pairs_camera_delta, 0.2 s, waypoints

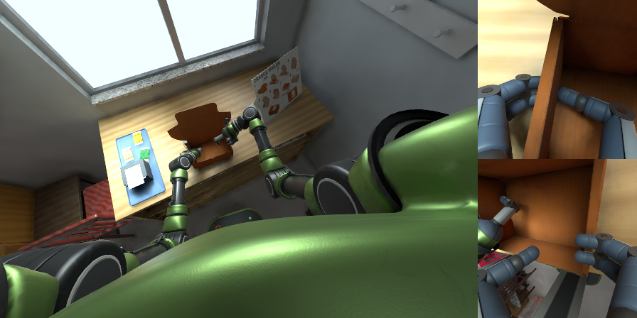R -88 -83 893, -42 48 77, 81 -17 55, 43, tips 0 -31 129, 12 30 131, -12 29 130. L -289 -45 962, -35 -21 91, 89 -38 25, 8, tips 0 8 125, 12 -17 132, -12 -17 131. Base. Camera 1647, 0 -41 -91

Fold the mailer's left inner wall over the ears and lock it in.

R: position x=+2 y=+5 z=+10 rotation rx=-0.7 ry=-1.2 rz=+0.5 grip=+14 thumb thumb_x=+0 thumb_y=+0 thumb_z=+0 index index_x=+0 index_y=+1 index_z=+0 middle middle_x=+0 middle_y=+28 middle_z=+5 | L: position x=+3 y=+4 z=+8 rotation rx=+0.6 ry=-0.8 rz=-0.3 grip=+12 thumb thumb_x=+0 thumb_y=+11 thumb_z=+2 index index_x=+0 index_y=-8 index_z=-1 middle middle_x=+0 middle_y=-8 middle_z=+0 | base forward=+0 left=+0 turn_left=+0.0
